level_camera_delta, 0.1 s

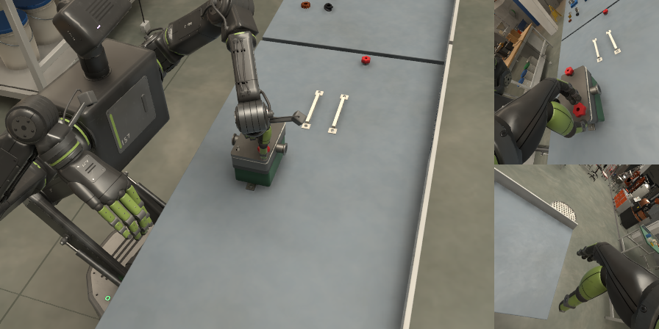R -278 736 612, 0 100 0, 88 0 -48, 96, tips 15 -12 123, 21 106 124, 4 106 125, -13 107 122, -28 104 102. L -21 949 982, 1 100 1, -2 1 -100, 40, tips 15 -19 124, 24 -74 125, 6 -74 125, -10 -41 66, -21 -39 60. Base. Camera 1092, -5 72 70, 100 7 0

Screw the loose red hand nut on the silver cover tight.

R500500500t500500500 L500500500500501500498t500498500i500502500m500503500r500500499l500500500 B500500500
